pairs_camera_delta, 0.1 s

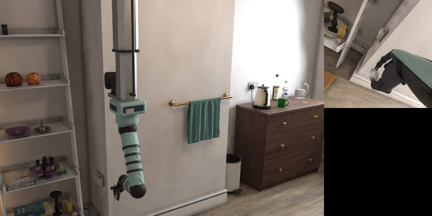R -326 649 2450, -5 94 34, -40 -33 86, 19, tips 15 24 124, 23 70 126, 5 45 62, -12 43 56, -28 40 51. Base. Camera 1703, 1 -97 -25

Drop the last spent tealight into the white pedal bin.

position x=+0 y=+0 z=+0 rotation rx=+0.0 ry=+0.0 rz=+0.1 grip=-15 thumb thumb_x=+2 thumb_y=+11 thumb_z=-2 index index_x=-1 index_y=-12 index_z=-3 middle middle_x=+0 middle_y=+0 middle_z=+0 ring ring_x=+0 ring_y=+0 ring_z=+0 little little_x=+0 little_y=+0 little_z=+0 | base forward=+1 left=-30 turn_left=+0.1
